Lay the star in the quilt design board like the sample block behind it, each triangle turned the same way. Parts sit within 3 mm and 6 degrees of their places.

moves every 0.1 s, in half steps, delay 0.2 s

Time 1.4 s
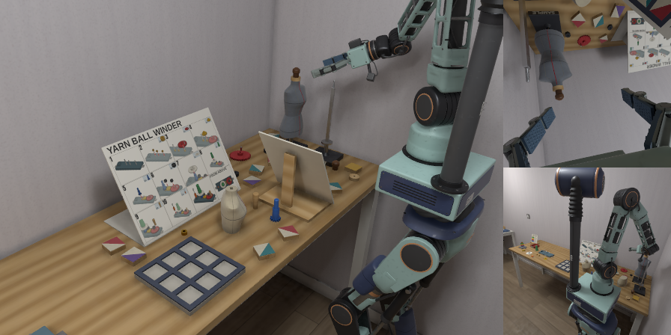C528 R557613639417544535460499408138e623518555

hold
B500502500
B501506500
B501512500
B502519500
B503524500
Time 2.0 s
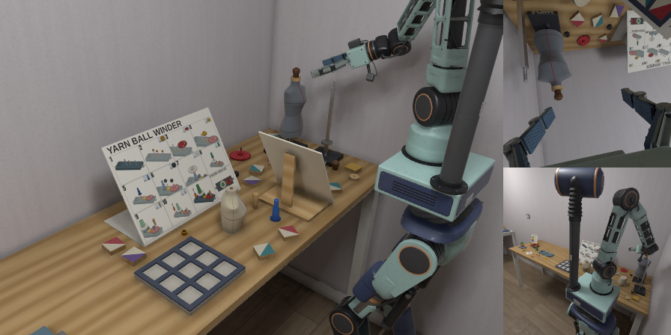C528 R555613637417544535461499408138e621518553

B503528500
B503531500
B504534499
B504535499
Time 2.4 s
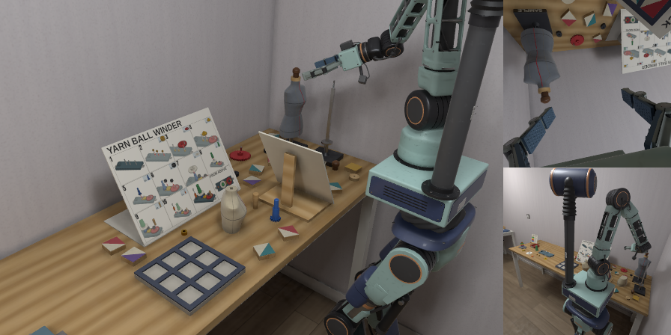C528 R547613629417544535461499408138e612518545

B504534500
B504533500
B503531500
B503527500
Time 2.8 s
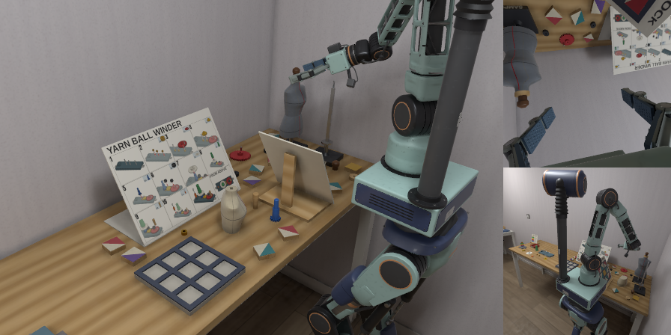C528 R535613619417544535460499408138e600518535

B502522500
B502517500
B501512500
hold
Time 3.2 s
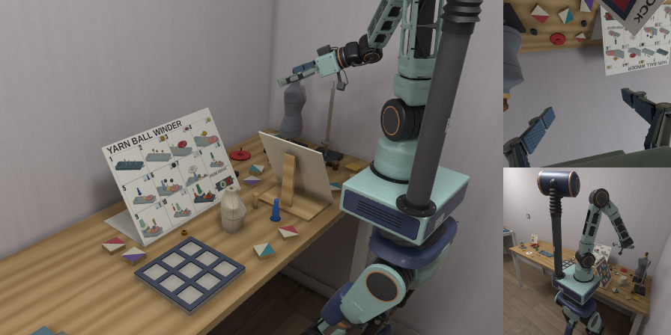C528 R527613612417544535460499408138e592518528

hold
hold
hold
hold
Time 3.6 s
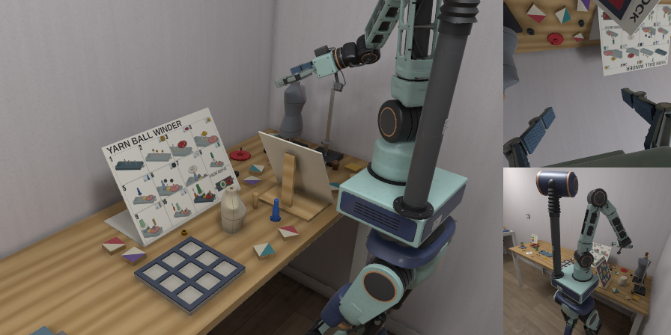C528 R526613612417544535460499408138e592518527

R507502507500500500460
R514506518498498498460
R526512532497492492460
R537518541494486485460
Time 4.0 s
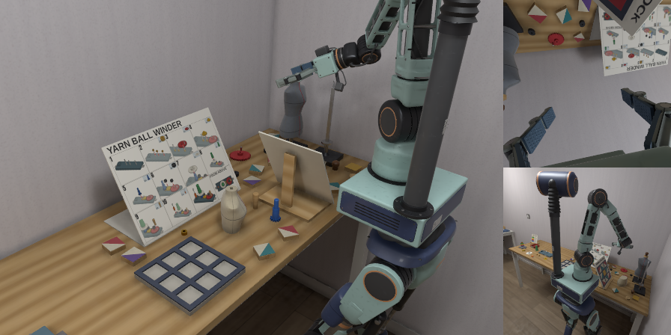C528 R528614614418545534462499408124e591519529

R551524543493482479460
R559526538493478475462
R569526528494478473500
R571528516496478471500
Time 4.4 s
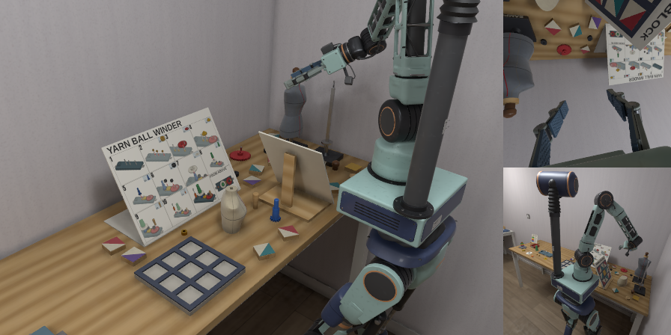C528 R538618622421558521474499404075e590521540

R570526508496478471500
R570524506498478473500
R568524505498478473500
R566524503500478472500
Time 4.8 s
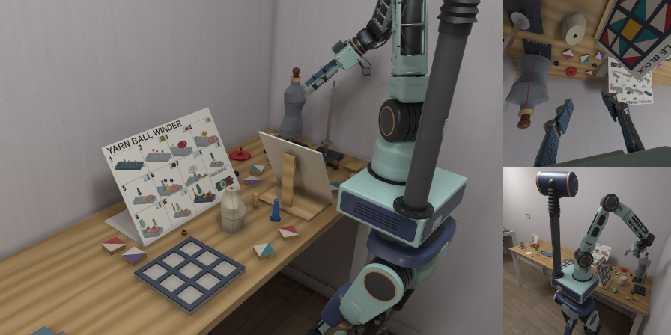C528 R556625624435576504493500400066e590524547

R562526505502478472500
R556526504502478472500
R548528505502480474500
R536530505503484480500
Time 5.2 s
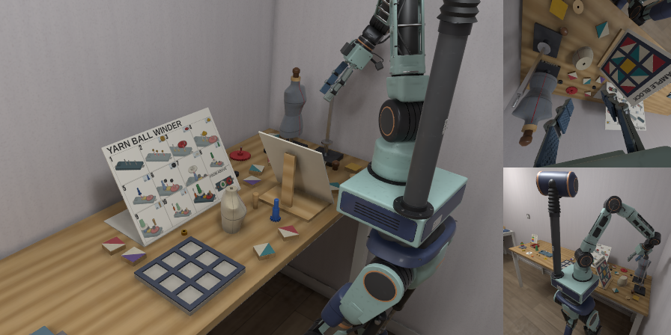C528 R568630625450587496508500400066e589526552

R524530503502488484500
R514526502502492488500
R506518501501496494500
R502514500503498496500
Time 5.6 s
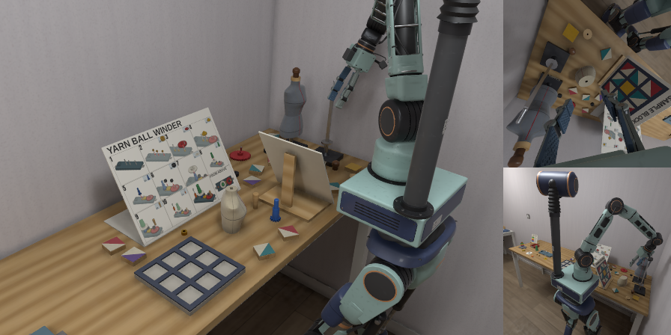C528 R574636625462592492518499402066e587528556

hold
R498500500500500500500
hold
R500500500
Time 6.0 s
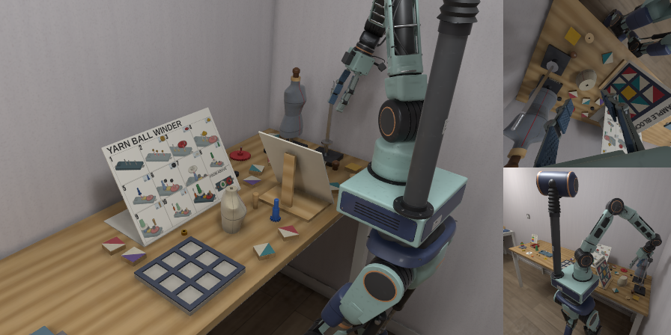C528 R574638625463593493518500402066e587528556

hold
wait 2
R500504500
R500516500e502514500
R500530500e502532500
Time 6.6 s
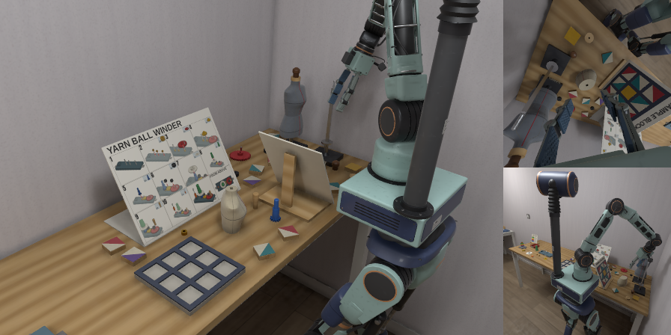C528 R574638625463593493518500402066e587528556

R500542500e500542500
R500550500e499544504
R500550500e499542504
R500544500e500542502
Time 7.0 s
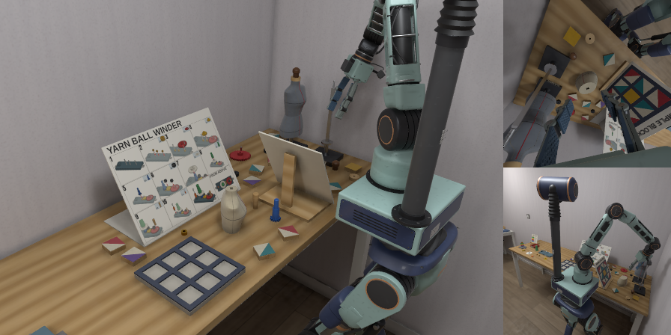C528 R574648625463593493518500402066e587536557

R500540500e500540500
R500538500e500540500
R500540500e500540500
R500536500e500540498
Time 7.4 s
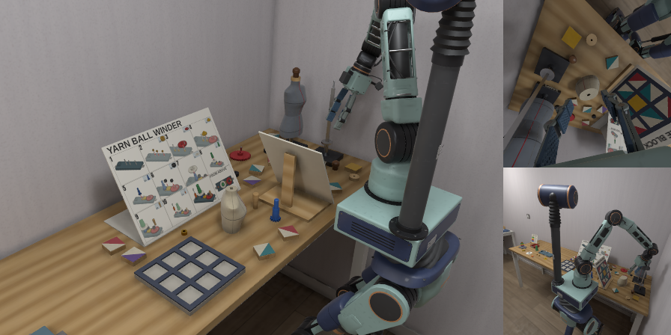C528 R574656625463593493518500402066e587545557

R500530500e501538496
R500518500e501528494
hold
hold
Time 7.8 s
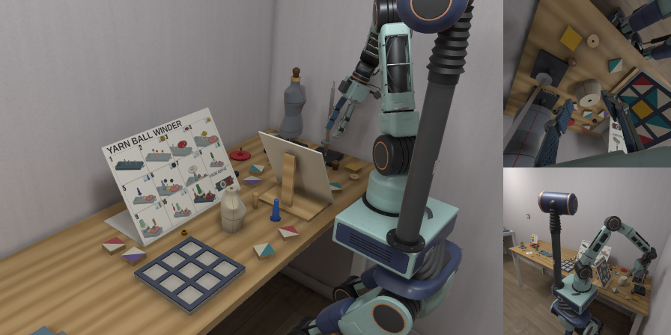C528 R574663625463593493518500402066e587553556

hold
hold
hold
R508508501500498498500
R516518504501496496500
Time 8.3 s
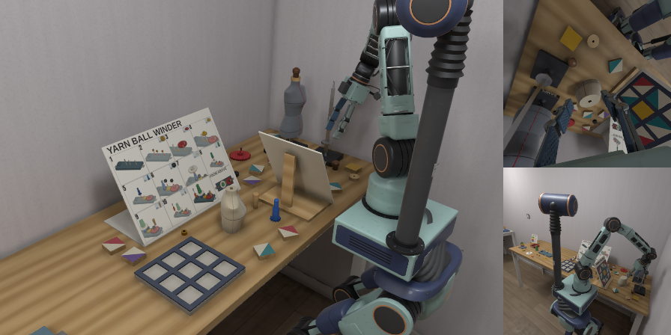C528 R574663625463593493518500402066e587553556

R521524507503492490500
R525526508504486482500
R529530506507480477500
R533534509510478473500
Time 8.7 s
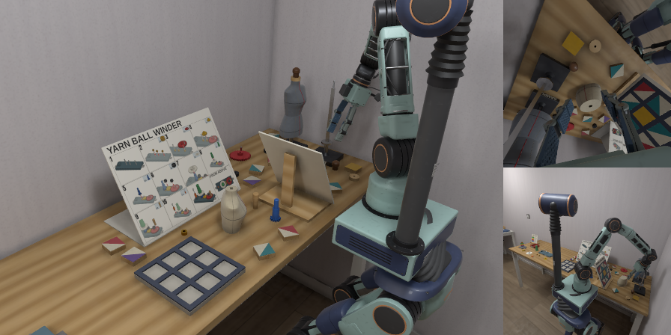C528 R579667626471595492525500403066e586555558

R533534509510478473500
R533534511512478473500
R535534511514476474500
R533534509514476474500
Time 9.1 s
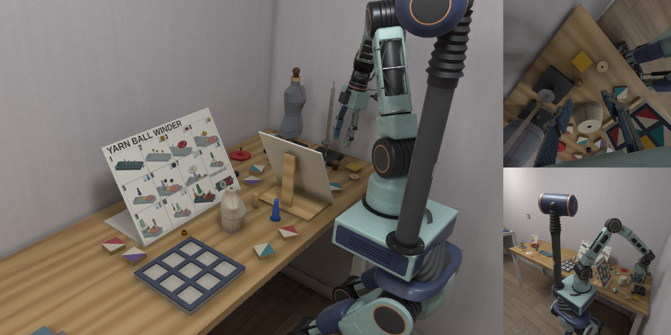C528 R585674628488599495539500408066e582556559

R533534509514478474500
R533534511516476474500
R531534510517476476500
R529534508519478478500
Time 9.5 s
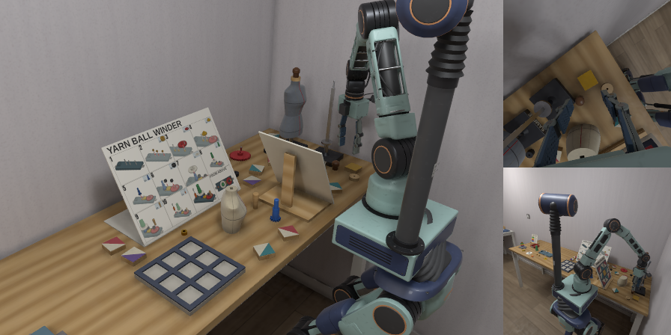C528 R593682630509600505555500416066e577557559

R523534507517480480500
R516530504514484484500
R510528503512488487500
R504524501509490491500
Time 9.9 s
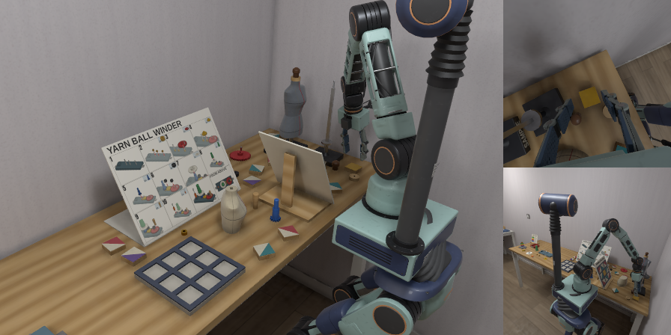C528 R599689632522595520568500427066e571558559

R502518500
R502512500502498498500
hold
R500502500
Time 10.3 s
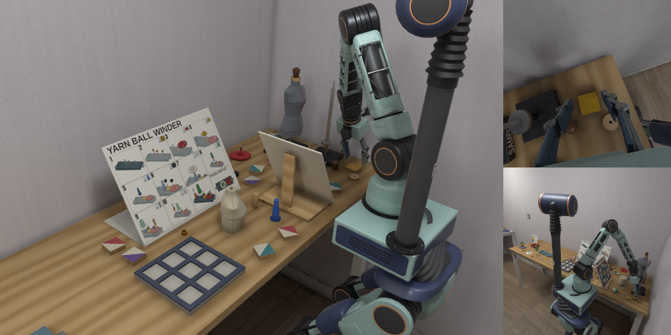C528 R600694632526593527572500431066e567560560

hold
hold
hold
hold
